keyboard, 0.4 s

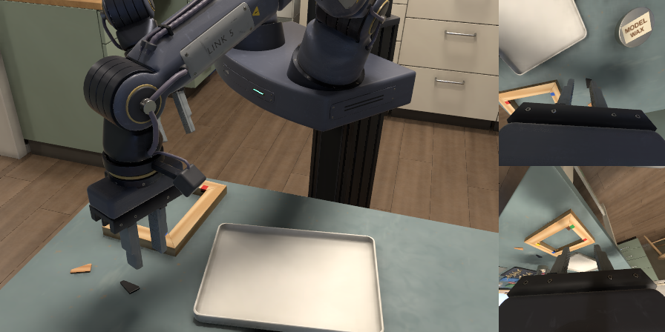R -127 415 779, 34 85 -40, 77 0 64, 46. L -132 447 508, 0 100 1, -65 1 -76, 30. Camera 1316, 0 53 85, 100 0 0

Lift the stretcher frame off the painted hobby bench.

R> d14 f16 s17 k3 q16 l4 L> a16 f25 s9 e7
